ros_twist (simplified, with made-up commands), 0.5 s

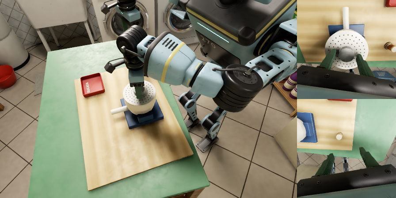R 429 -217 1054, 1 0 -100, 0 -100 0, 72. L 538 11 994, -1 1 -100, -51 -86 -1, 58. Base. Camera 752 424 1536, -32 -52 -80, -83 56 -4

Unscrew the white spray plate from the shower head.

right_twist: {linear: {x: 0.000, y: 0.000, z: 0.000}, angular: {x: 0.00, y: 0.00, z: 0.00}}
right_gripper: {position: 0.072}
left_twist: {linear: {x: 0.000, y: 0.001, z: -0.006}, angular: {x: 0.00, y: 0.00, z: 0.00}}
left_gripper: {position: 0.035}
cmd_vel: {linear: {x: 0.000, y: 0.000}, angular: {z: 0.000}}
